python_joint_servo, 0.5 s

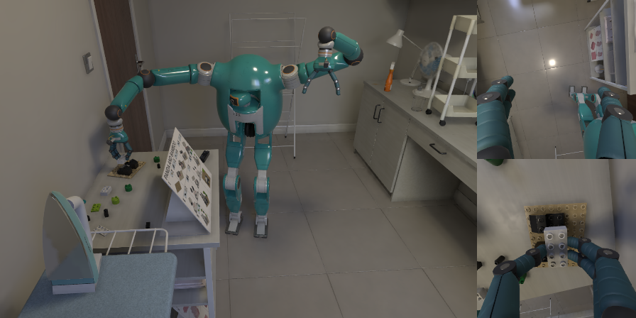R joints 85 82 -82 61 -75 74 -90, 532 -549 828, 0 1 -100, -5 -100 -1, 26, tips 0 -21 145, 12 21 146, -12 22 146. L joints 86 114 -28 117 -61 102 -52, 359 379 1152, 22 0 -98, 0 -100 0, 126, tips 0 75 145, 12 -74 147, -12 -74 147. Torso joints 428. Base. Camera 1831 260 1618, -86 -15 -49, -17 99 -1
right.servo_j([1.488, 1.428, -1.426, 1.061, -1.308, 1.283, -1.575])
right.gripper.move(0.026)
right.move_thumb(0.000, -0.021, 0.145)
right.move_index(0.012, 0.021, 0.146)
right.move_middle(-0.012, 0.022, 0.146)
left.servo_j([1.493, 1.997, -0.487, 2.045, -1.072, 1.782, -0.904])
left.gripper.move(0.126)
left.move_thumb(0.000, 0.075, 0.145)
left.move_index(0.012, -0.074, 0.147)
left.move_middle(-0.012, -0.074, 0.147)
torso.move(0.428)
base.move(0.000, 0.000, 0.000)

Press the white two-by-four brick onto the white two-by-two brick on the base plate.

right.servo_j([1.482, 1.411, -1.430, 1.044, -1.319, 1.277, -1.567])
right.gripper.move(0.011)
right.move_thumb(0.000, 0.001, 0.136)
right.move_index(0.012, 0.002, 0.139)
right.move_middle(-0.012, 0.004, 0.140)
left.servo_j([1.493, 1.995, -0.486, 2.045, -1.073, 1.783, -0.904])
